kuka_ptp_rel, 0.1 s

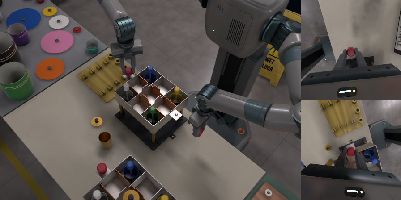R joints 97 48 -94 120 -85 89 12, 520 -230 1044, 0 0 -100, -86 51 0, 33. L joints 103 39 -116 124 -92 70 -7, 488 178 958, 0 0 -100, 100 0 0, 33. Torso joints 757. Base. Camera 1089 481 2111, -40 -40 -82, -71 70 1

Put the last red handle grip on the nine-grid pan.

R: GRIP(23.0)
L: PTP_REL {A1 1.31, A2 -2.12, A3 1.36, A4 -1.55, A5 2.62, A6 0.83, A7 0.09}
L: GRIP(23.0)
